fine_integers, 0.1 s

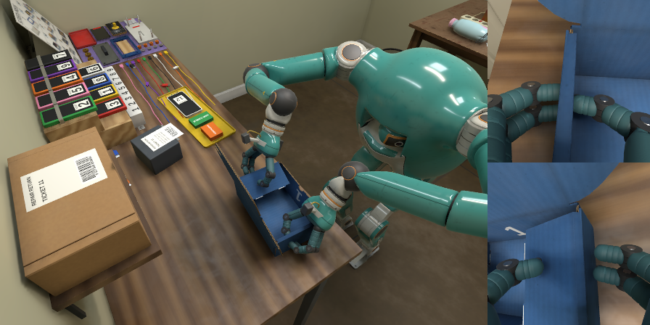R 605 -67 62, 55 22 -81, -8 -94 -32, 47, tips 0 -33 129, 12 32 131, -12 31 130. L 629 131 28, 73 -1 -68, -6 -100 -5, 5, tips 0 10 129, 12 -11 130, -12 -11 130. Base. Camera 905 373 739, -35 -57 -75, -84 54 -2
60508,-6685,6174,-27310,2417,-7941,4746,0,-3290,12901,1151,3185,13078,-1151,3148,13046,62889,13094,2775,-28592,1126,-12473,453,0,1038,12908,1152,-1133,12979,-1152,-1116,12965,0,0,0

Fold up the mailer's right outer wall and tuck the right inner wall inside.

60940,-6851,5066,-28336,2199,-8708,4133,0,-2907,12895,1151,2885,12978,-1151,2867,12946,62962,13149,2047,-28444,1140,-12793,0,0,487,12656,1152,-287,12492,-1152,-356,12578,-8,-5,0
